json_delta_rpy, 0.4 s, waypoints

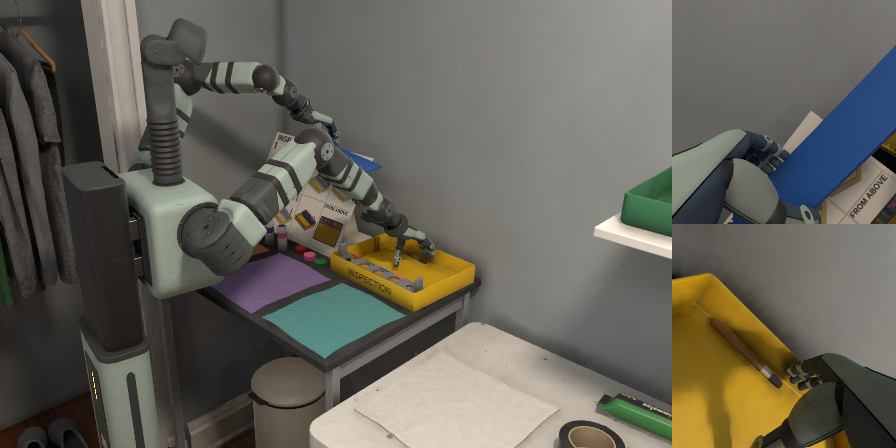R 658 -123 31, 9 -2 -100, 99 -11 9, 81, tips 13 -10 103, 18 89 104, 3 90 105, -11 90 102. L 543 124 303, 14 1 -99, -98 -10 -14, 57, tips 12 -5 105, 18 -74 106, 3 -75 105, -10 -74 101. Base. Camera -382 -1270 757, 53 76 -38, 82 -57 0

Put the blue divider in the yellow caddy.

{"right": {"position": {"x": 0.1, "y": 0.1, "z": -6.2}, "rotation": {"roll": -0.5, "pitch": 0.4, "yaw": -0.5}}, "left": {"position": {"x": 0.1, "y": 0.0, "z": 0.2}, "rotation": {"roll": -0.1, "pitch": 0.0, "yaw": 0.0}, "grip": 0.53, "thumb": {"thumb_x": 0.0, "thumb_y": -22.0, "thumb_z": -2.0}, "index": {"index_x": -0.6, "index_y": 12.6, "index_z": -1.1}, "middle": {"middle_x": 0.0, "middle_y": 5.8, "middle_z": -0.7}, "ring": {"ring_x": -1.0, "ring_y": 4.0, "ring_z": 0.0}}}
